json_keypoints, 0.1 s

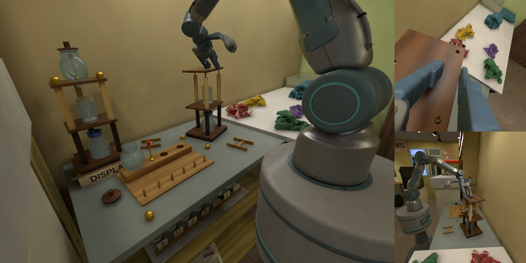R 652 19 376, 41 -58 -70, -78 -62 6, 35. Base. Camera -227 411 453, 87 -27 -41, -32 -95 -6
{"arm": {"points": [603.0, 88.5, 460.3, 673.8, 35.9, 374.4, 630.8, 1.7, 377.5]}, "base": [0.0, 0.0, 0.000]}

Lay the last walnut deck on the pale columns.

{"arm": {"points": [602.9, 88.9, 456.0, 669.1, 32.6, 370.5, 635.8, 6.1, 372.8]}, "base": [0.1, 0.0, 0.000]}
